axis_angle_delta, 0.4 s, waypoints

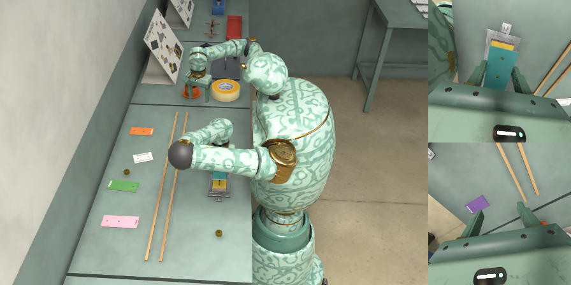R 398 -370 162, -1 -1 -100, 94 -34 0, 73. L 282 39 90, 0 0 -100, 100 1 0, 54. Base. Camera 246 1274 1251, 4 -77 -64, -100 -6 1

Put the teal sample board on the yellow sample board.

right position: 0.0 0.0 0.0
left position: -0.2 0.1 -0.7; rotation: 0.58 0.78 -0.22 0.1; gripper: 4.4
base: 0.0 0.0 0.0
